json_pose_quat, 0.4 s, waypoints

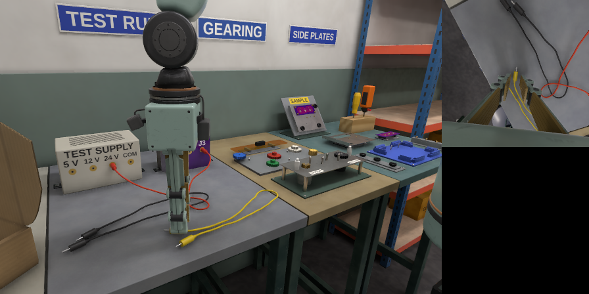R 663 -330 40, 0 0 -100, -51 -86 0, 28. Base. Camera 841 133 355, -48 -82 -31, -86 50 1
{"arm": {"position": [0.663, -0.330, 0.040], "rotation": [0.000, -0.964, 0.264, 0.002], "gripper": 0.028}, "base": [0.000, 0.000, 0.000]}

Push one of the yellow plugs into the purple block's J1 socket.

{"arm": {"position": [0.664, -0.330, 0.024], "rotation": [0.000, -0.964, 0.265, -0.001], "gripper": 0.019}}
